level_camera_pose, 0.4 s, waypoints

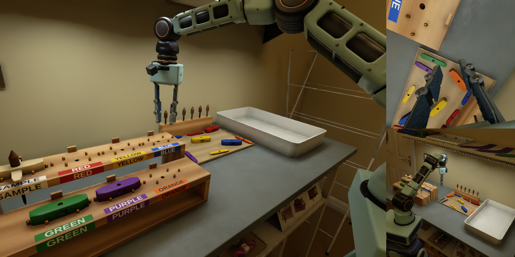R -80 238 712, 0 100 -1, -98 0 20, 36. Base. Camera 409, 3 36 93, 100 -7 0
R480559428500600499402500520036 B500500500

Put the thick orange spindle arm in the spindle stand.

R484575450500600500400500497036
